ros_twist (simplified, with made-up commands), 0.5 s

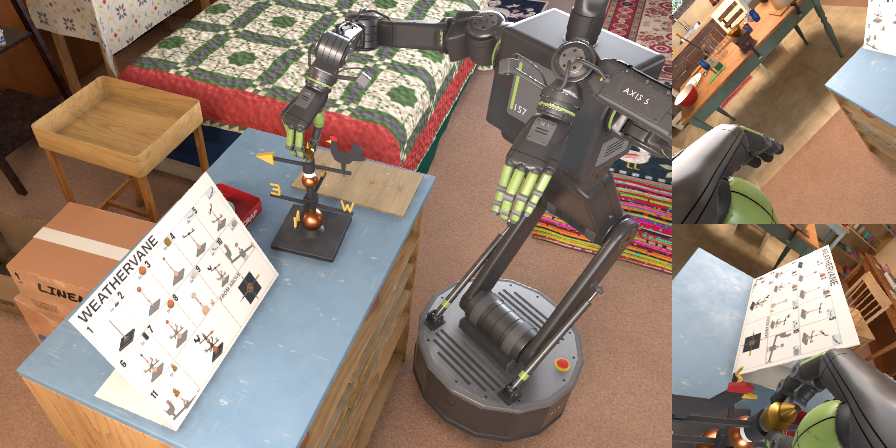R 508 -280 255, 2 2 -100, 97 22 2, 16, tips 13 31 123, 24 66 125, 5 59 124, -10 43 56, -22 42 51. L 383 177 390, 0 0 -100, -95 -31 0, 96, tips 15 12 123, 21 -106 124, 4 -106 125, -13 -107 122, -28 -104 102. Base. Camera 1077 639 1059, -42 -59 -69, -81 58 -1

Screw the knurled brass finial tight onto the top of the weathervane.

right_twist: {linear: {x: 0.000, y: 0.002, z: 0.001}, angular: {x: 0.00, y: 0.00, z: 0.00}}
right_gripper: {position: 0.060}
right_thumb: {thumb_x: 0.000, thumb_y: -0.040, thumb_z: 0.003}
right_index: {index_x: -0.001, index_y: 0.029, index_z: 0.001}
right_middle: {middle_x: 0.003, middle_y: 0.052, middle_z: 0.002}
right_ring: {ring_x: 0.000, ring_y: -0.005, ring_z: 0.013}
right_little: {little_x: -0.001, little_y: -0.004, little_z: 0.008}
left_twist: {linear: {x: 0.000, y: 0.002, z: 0.000}, angular: {x: 0.00, y: 0.00, z: 0.00}}
left_gripper: {position: 0.096}
left_thumb: {thumb_x: 0.000, thumb_y: 0.000, thumb_z: 0.000}
left_index: {index_x: 0.000, index_y: 0.000, index_z: 0.000}
left_middle: {middle_x: 0.000, middle_y: 0.000, middle_z: 0.000}
left_ring: {ring_x: 0.000, ring_y: 0.000, ring_z: 0.000}
left_little: {little_x: 0.000, little_y: 0.000, little_z: 0.000}
cmd_vel: {linear: {x: 0.000, y: 0.000}, angular: {z: 0.000}}
